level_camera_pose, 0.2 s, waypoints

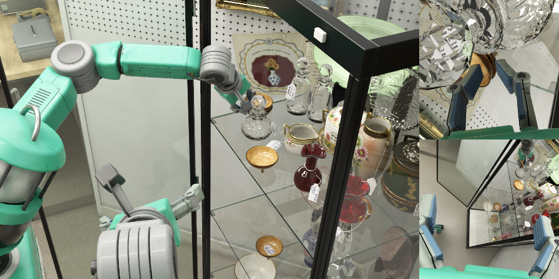R -82 535 523, -5 51 86, 94 -26 21, 116. L 104 804 1172, 41 82 40, -69 56 -46, 21. Base. Camera 1233, 0 62 79, 100 0 0
R480634381495551586594474521116 L526701543541582540431556454021 B500500500

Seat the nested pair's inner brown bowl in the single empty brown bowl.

L526701543541582540431556454000
